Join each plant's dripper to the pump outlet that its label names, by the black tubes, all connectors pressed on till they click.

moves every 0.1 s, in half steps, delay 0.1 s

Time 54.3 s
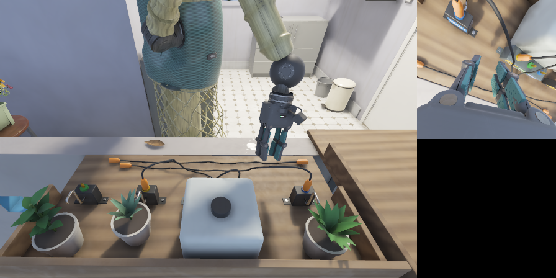C539 R536603365486595472406478473035e485464444

R370478527529474526500e386480467
R362480524529474526500e396484475
R363482522528474528500e408488482
R364486521528476528503e418492486
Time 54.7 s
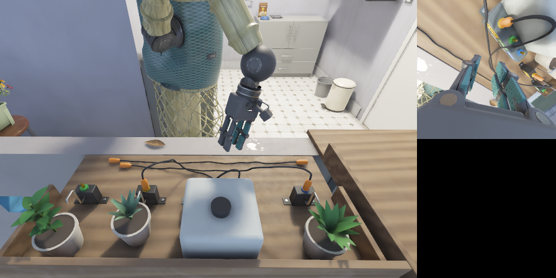C539 R507598370472595488419470450035e462459439

R362492518528476528500e426496487
R363496516526474527504e434500488
R361500515528474528500
R366504513528474528500
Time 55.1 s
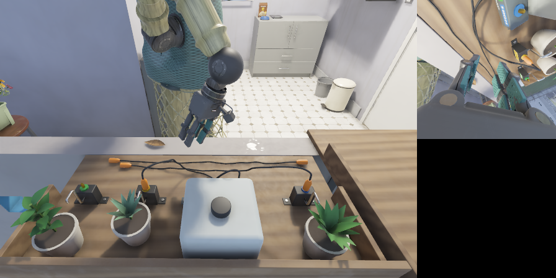C539 R477597374456590499437468429039e446459436

R371508513528474528500e465510486
R374514510529472530500e475516482
R379520507531472531500e490520477
R389528505530470533500e507526471
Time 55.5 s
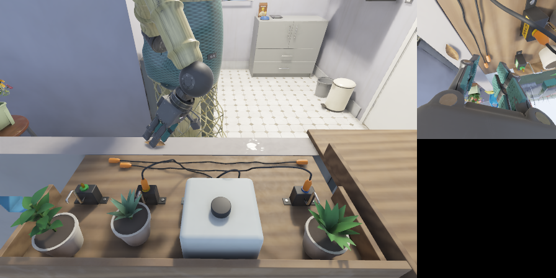C539 R450600376438578506459475412039e440462433

R400534504532468534500e522534464
R415542504534468534500e537542459
R431548501532468534500e548550454
R449550500528472528500
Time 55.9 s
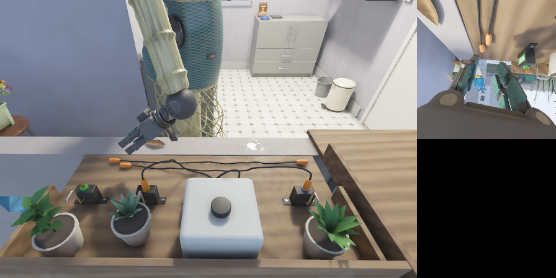C539 R432609377420559506486491401039e446470424

R466550500520480520500
R478542500510488512500
R491532501504494506500
R497520501
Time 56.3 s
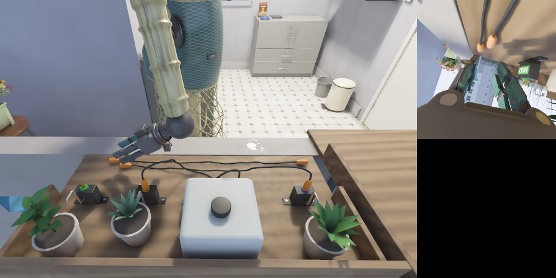C539 R426618377414550503496500400039e453479418

R499510502
R500504500e491504495
Re491502496
hold
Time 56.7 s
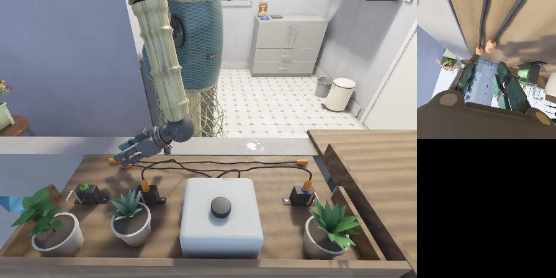C539 R426620377414550503497500400039e453480417

hold
hold
hold
hold
hold
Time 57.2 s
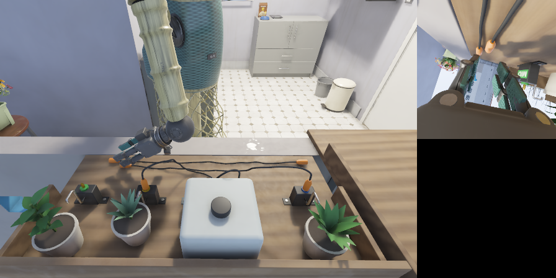C539 R426620376414550503497500400039e453480417

R497504503500500500487
R494510504
R492522503
R492532503500502500500
R495534502
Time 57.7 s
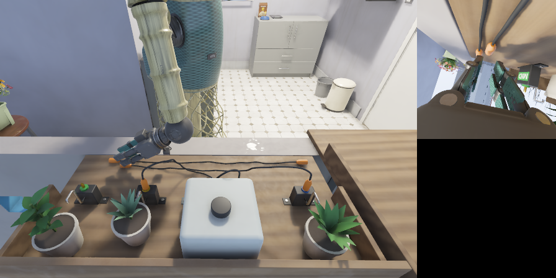C539 R425624377414550503496500400026e454483414

R497530501
R499520502e498516489
R499510502
hold
